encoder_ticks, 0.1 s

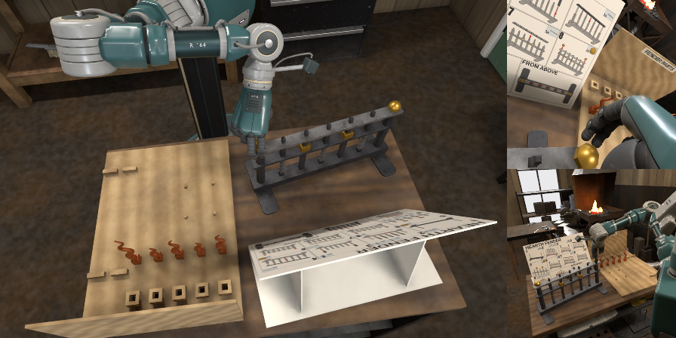R joints 137 52 -126 121 83 -97 117, 475 -248 196, -1 0 -100, 53 -85 0, 34, tips 15 22 125, 24 71 126, 7 71 126, -10 42 58, -22 40 53. Torso joints 562. Base. Camera 799 -569 823, -39 36 -85, 72 70 -4
3611,2636,613,3420,2989,945,3375,34,15,22,125,24,71,126,7,71,126,-10,42,58,-22,40,53,562,0,0,2048

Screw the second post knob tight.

3622,2760,635,3479,2907,1076,3061,35,15,21,125,24,71,126,7,72,126,-10,41,63,-22,40,56,562,0,0,2048
